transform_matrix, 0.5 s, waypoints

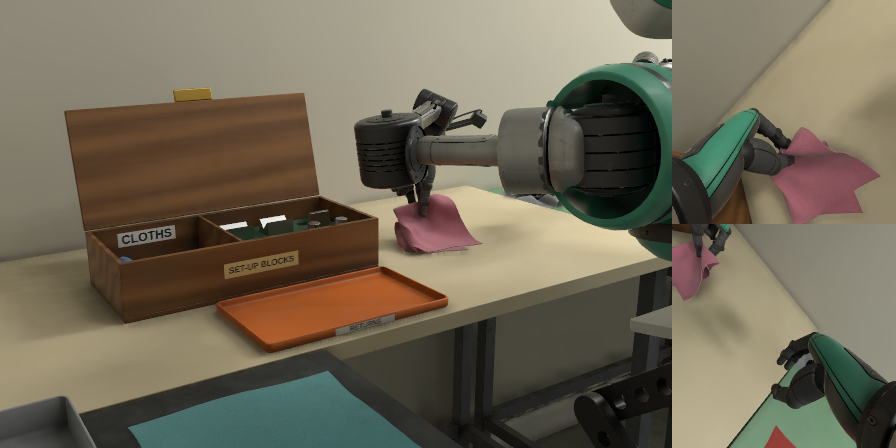R 525 -279 128, 0 1 -100, 94 34 0, 30, tips 15 25 124, 24 70 126, 6 69 125, -10 40 66, -21 39 59. L 619 65 62, -11 1 -99, -98 17 11, 0, tips 14 -34 126, 24 -47 125, 8 -50 126, -10 -43 56, -22 -42 51. Base. Camera -514 946 434, 82 -50 -27, -52 -85 -1
right matrix: -0.344 0.939 -0.003 0.525 0.939 0.344 0.005 -0.279 0.006 -0.001 -1.000 0.128; gripper: 0.030; thumb: 0.015 0.025 0.124; index: 0.024 0.070 0.126; middle: 0.006 0.069 0.125; ring: -0.010 0.040 0.066; little: -0.021 0.039 0.059
left matrix: -0.170 -0.979 -0.108 0.619 -0.985 0.170 0.015 0.065 0.004 0.109 -0.994 0.062; gripper: 0.000; thumb: 0.014 -0.034 0.126; index: 0.024 -0.047 0.125; middle: 0.008 -0.050 0.126; ring: -0.010 -0.043 0.056; little: -0.022 -0.042 0.051
base: 0.000 0.000 0.000

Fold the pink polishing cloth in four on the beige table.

right index: 0.023 0.070 0.125; middle: 0.006 0.070 0.125; ring: -0.010 0.040 0.065; little: -0.021 0.040 0.059
left matrix: -0.168 -0.980 -0.103 0.584 -0.986 0.167 0.015 0.068 0.003 0.104 -0.995 0.105; thumb: 0.017 -0.060 0.116; index: 0.021 -0.037 0.121; middle: 0.005 -0.039 0.120; little: -0.021 -0.042 0.051
